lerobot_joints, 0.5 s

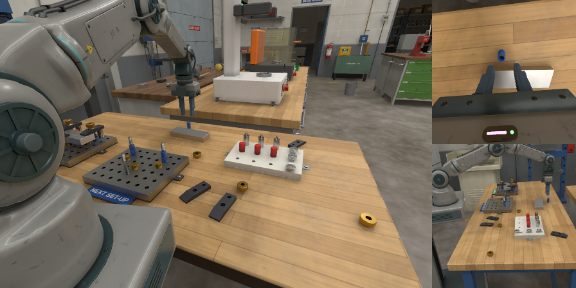R joints 0 63 -1 50 0 67 15, 752 -1 80, -1 -1 -100, -27 -96 1, 33. Torso joints 543. Base. Camera -71 -238 342, 89 13 -44, 13 -99 -3
{"j1.pos": -0.4, "j2.pos": 63.5, "j3.pos": -0.9, "j4.pos": 50.0, "j5.pos": 0.4, "j6.pos": 66.9, "j7.pos": 15.4, "grip.pos": 30, "t1.pos": 542.7, "forward.pos": 0.0, "left.pos": 0.0, "turn_left.pos": 0.0}

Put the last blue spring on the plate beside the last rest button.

{"j1.pos": -0.3, "j2.pos": 66.5, "j3.pos": -0.8, "j4.pos": 46.6, "j5.pos": 0.3, "j6.pos": 66.6, "j7.pos": 15.0, "grip.pos": 30, "t1.pos": 542.7, "forward.pos": 0.1, "left.pos": 0.0, "turn_left.pos": 0.0}
